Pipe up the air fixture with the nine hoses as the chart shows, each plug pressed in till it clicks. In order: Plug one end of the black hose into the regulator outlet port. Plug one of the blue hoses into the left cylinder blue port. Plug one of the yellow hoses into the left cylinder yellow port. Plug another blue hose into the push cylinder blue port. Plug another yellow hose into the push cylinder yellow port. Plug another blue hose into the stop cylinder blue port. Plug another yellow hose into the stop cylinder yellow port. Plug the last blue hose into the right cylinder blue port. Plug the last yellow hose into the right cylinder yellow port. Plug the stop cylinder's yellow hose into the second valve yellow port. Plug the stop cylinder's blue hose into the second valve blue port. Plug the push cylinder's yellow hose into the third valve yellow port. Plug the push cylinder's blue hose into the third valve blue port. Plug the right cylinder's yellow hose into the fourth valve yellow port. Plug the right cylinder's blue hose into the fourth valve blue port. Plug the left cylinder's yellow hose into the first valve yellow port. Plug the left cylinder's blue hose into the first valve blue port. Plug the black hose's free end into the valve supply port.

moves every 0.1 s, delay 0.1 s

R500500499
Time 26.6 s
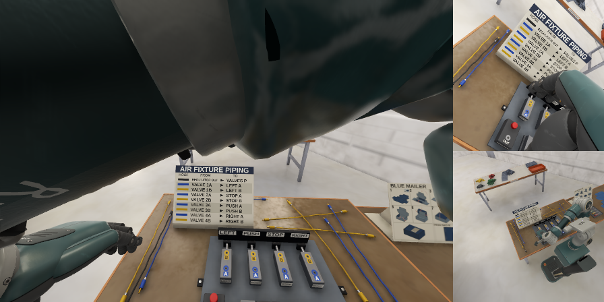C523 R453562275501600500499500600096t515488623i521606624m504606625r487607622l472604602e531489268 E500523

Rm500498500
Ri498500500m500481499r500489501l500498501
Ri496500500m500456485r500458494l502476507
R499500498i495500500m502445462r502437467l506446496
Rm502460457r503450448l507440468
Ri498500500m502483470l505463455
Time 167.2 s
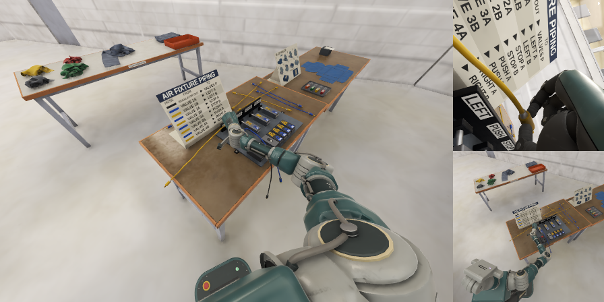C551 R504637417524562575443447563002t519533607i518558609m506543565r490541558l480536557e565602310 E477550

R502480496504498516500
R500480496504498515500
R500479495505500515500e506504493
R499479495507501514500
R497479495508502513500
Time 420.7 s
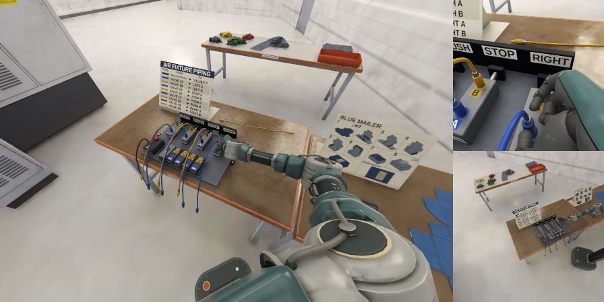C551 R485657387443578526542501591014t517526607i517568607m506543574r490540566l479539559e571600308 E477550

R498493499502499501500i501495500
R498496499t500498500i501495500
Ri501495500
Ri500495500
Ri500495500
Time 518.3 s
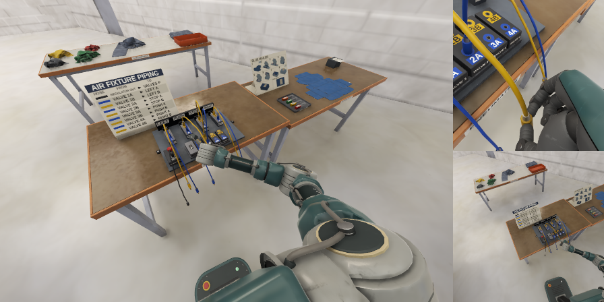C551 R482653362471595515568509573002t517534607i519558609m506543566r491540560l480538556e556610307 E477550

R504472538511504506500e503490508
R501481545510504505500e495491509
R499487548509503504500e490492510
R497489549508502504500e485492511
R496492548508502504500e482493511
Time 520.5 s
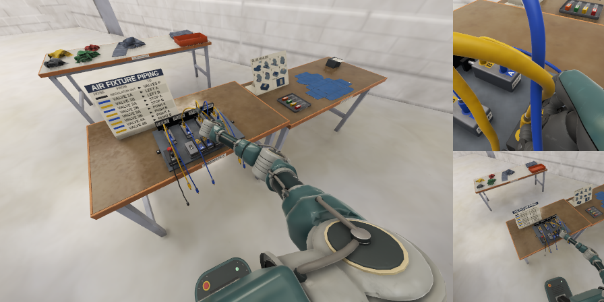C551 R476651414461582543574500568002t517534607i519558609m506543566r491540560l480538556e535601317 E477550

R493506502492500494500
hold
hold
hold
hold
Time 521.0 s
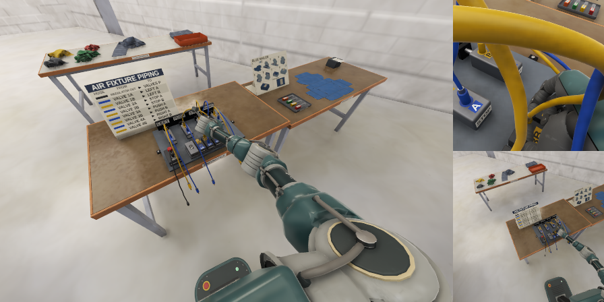C551 R474654415468588535574501567001t517534607i519557609m506543566r491540560l480538556e526597318 E477550

hold
hold
hold
R499500498
R499504498
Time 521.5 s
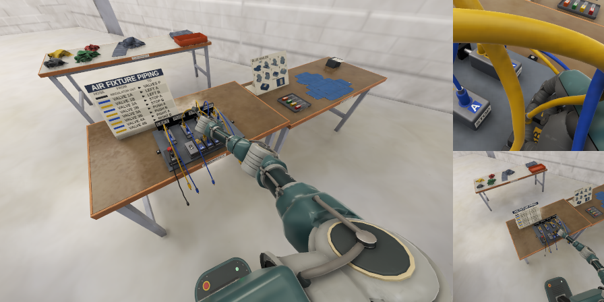C551 R474654415468588535574500567001t517534607i519557609m506543566r491540560l480538556e526597318 E477550

R499506498
R500506498
R500505498
R499506498
R499506498500500500500
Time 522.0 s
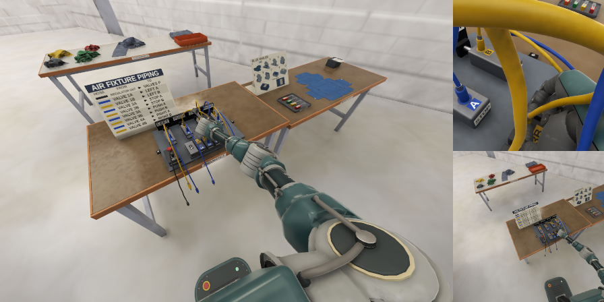C551 R474656415468588535574500567001t518534607i519557609m506543566r491540560l480538556e524598318 E477550

R500506498
hold
R500507498
R499505498
hold
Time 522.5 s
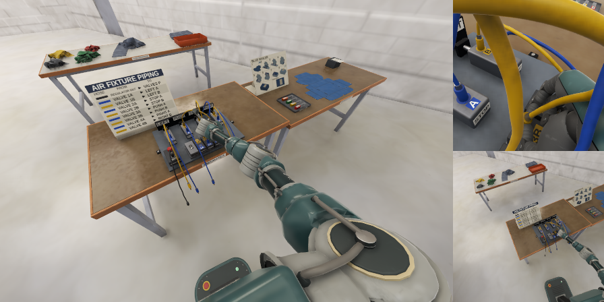C551 R474657416468588535574500567001t518534607i519557608m506543566r491540560l480538556e524598319 E477550

R499505498
Rl499499500
R500499497
R500498497
hold
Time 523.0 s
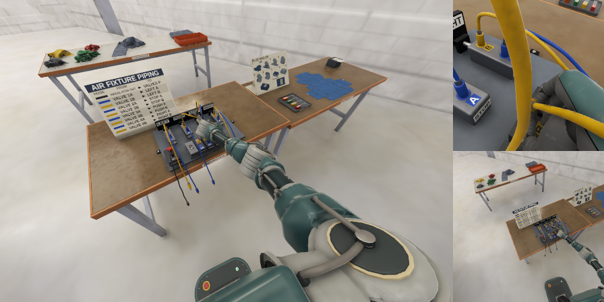C551 R474659415468588535574500567000t518541604i520550605m506543566r491540560l479537556e524599317 E477550

hold
hold
hold
R501493497
R502488495
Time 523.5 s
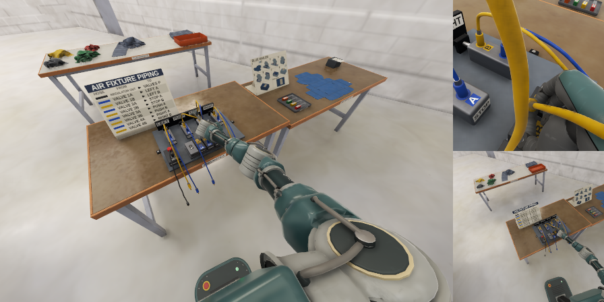C551 R474658414468588535574500567000t518541604i520550605m506543566r490540560l479537556e524599317 E477550

R504483492
R506480489
R507477487
R508476486
R509477484
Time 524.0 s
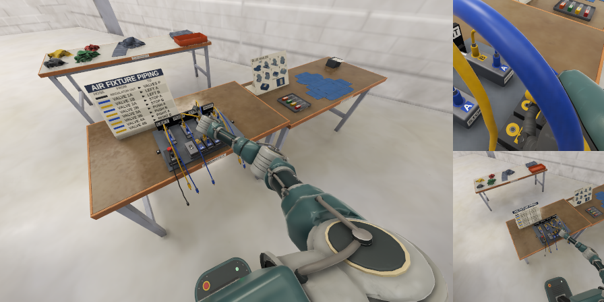C551 R477648410468588535574500567000t518541604i520550605m506543566r490540560l479537556e533600318 E477550

R510478482
R509481479e523500499
R507486475499499500500
R504492473498499499500
R503497471498499499500
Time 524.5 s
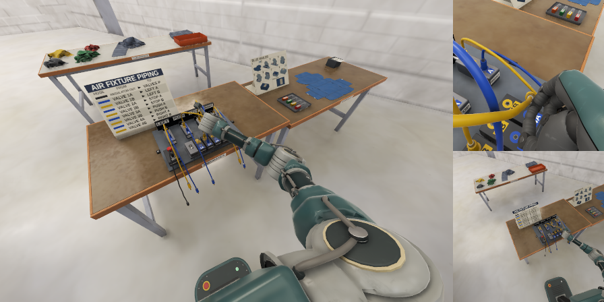C551 R482638399468588534574501568000t518541604i520550605m506543566r490540560l479537556e546601316 E477550

R501501470498499499500
R501501470498499499500
R500501470498499499500
R501502470497499499500e511503494
R501502470e511502495
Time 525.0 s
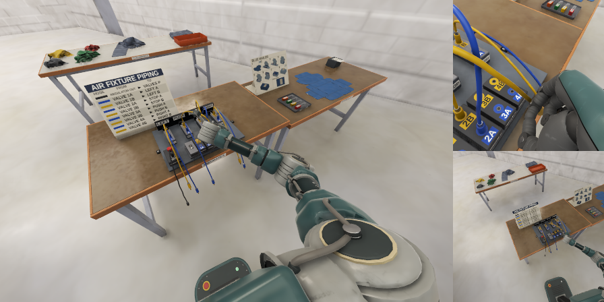C551 R483639384469590531573502569000t518541604i520550605m506543566r490540560l479537556e553605312 E477550

R501502470498499499500
R501501473498499499500
R501501475
R500501479498500500500
R500501482
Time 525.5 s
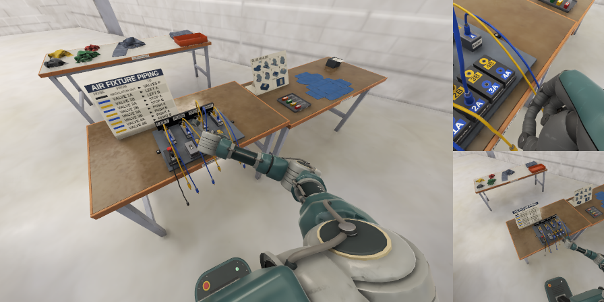C551 R485640369469591528572503569000t518541604i520550605m506543566r490540560l479537556e558607309 E477550

R499500486499499499500
R500500489499499499500
R500500493
R500500495
hold
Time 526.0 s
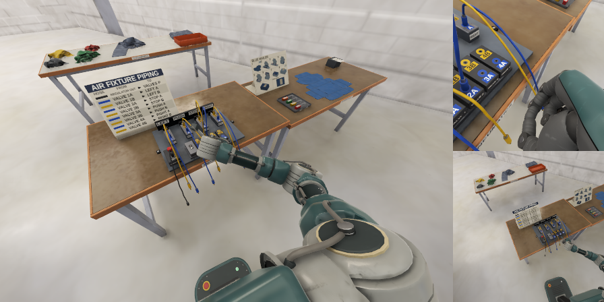C551 R485640364470592525571504570000t518541604i520550605m506543566r490540560l479537556e559608308 E477550

hold
hold
hold
hold
R500499499
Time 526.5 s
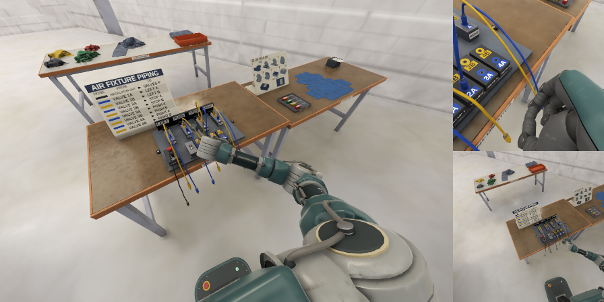C551 R485640364470592525571504570000t518541604i520550605m506543566r490540560l479537556e559608307 E477550

hold
hold
hold
R515510489496499498500t499492503i498508503m500500505r500500504l500502503
R530521479492499496500t499488501i497516503e528497489
R535527475490499495500t499484503i497519503r500500504e531496487
